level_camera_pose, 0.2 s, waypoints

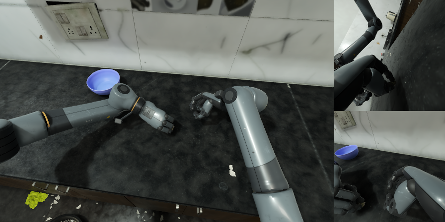R 97 525 387, -63 75 -18, -7 18 98, 2, tips 17 33 108, 25 59 109, 6 44 75, -13 40 67. L 4 564 345, 60 79 15, -62 34 71, 0, tips 16 -40 123, 24 -54 124, 6 -44 66, -13 -42 58. Camera 584, -1 80 60, 100 1 0
R524631347437575482493518598002t500500500i500500500m500500500r500500500 L501641336560579515438534571000t500500500i500500500m500500500r500500500

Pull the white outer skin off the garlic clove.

R524631347437576482493517598001m500500499r500500499 Lt502496499i499505498
